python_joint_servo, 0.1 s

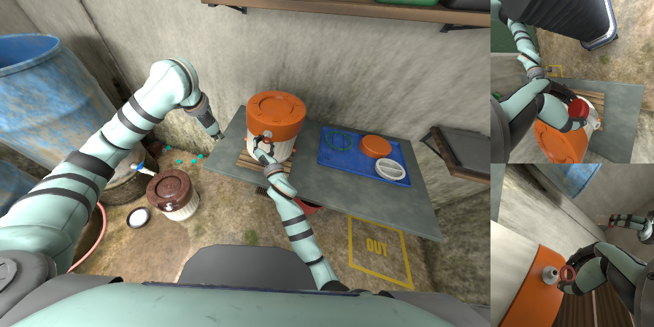R joints 3 -4 -22 102 -40 -6 -34, 510 -56 1056, 96 -28 -2, 27 90 34, 29, tips 13 18 104, 20 59 105, 6 60 105. L joints 55 39 -31 110 108 -122 -43, 481 126 1140, 71 8 -70, 51 63 59, 29, tips 12 -18 104, 21 -61 105, 5 -59 105. Torso joints 372. Base. Camera 79 4 1495, 59 3 -80, 4 -100 0
right.servo_j([0.046, -0.068, -0.388, 1.788, -0.692, -0.106, -0.598])
right.gripper.move(0.029)
right.move_thumb(0.013, 0.018, 0.104)
right.move_index(0.020, 0.059, 0.105)
right.move_middle(0.006, 0.060, 0.105)
left.servo_j([0.953, 0.678, -0.544, 1.917, 1.886, -2.122, -0.750])
left.gripper.move(0.029)
left.move_thumb(0.012, -0.018, 0.104)
left.move_index(0.021, -0.061, 0.105)
left.move_middle(0.005, -0.059, 0.105)
torso.move(0.372)
base.move(0.000, 0.000, 0.000)

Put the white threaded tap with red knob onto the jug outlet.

right.servo_j([0.047, -0.064, -0.386, 1.788, -0.690, -0.105, -0.596])
right.gripper.move(0.026)
right.move_thumb(0.014, 0.020, 0.104)
right.move_index(0.020, 0.058, 0.105)
right.move_middle(0.005, 0.059, 0.105)
left.servo_j([0.955, 0.677, -0.546, 1.918, 1.886, -2.122, -0.748])
left.gripper.move(0.014)
left.move_thumb(0.015, -0.046, 0.095)
left.move_index(0.019, -0.047, 0.102)
left.move_middle(0.005, -0.047, 0.100)
